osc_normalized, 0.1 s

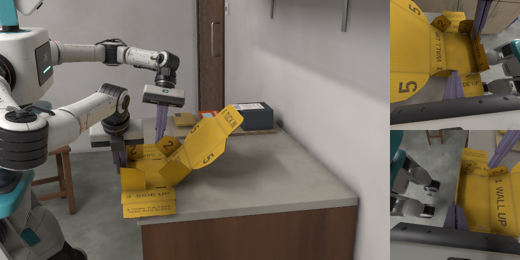R 334 -118 883, 1 50 -87, 100 -1 0, 3. L 447 43 901, -18 -50 -85, -98 0 20, 0. Base. Camera 387 -1226 1337, 13 94 -31, 99 -14 -2

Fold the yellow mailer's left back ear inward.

[0.000, 0.000, 0.000, 0.000, 0.000, 0.000, 1.00, 0.033, -0.073, -0.020, 0.000, 0.000, 0.000, 1.00, 0.000, 0.000, 0.000]
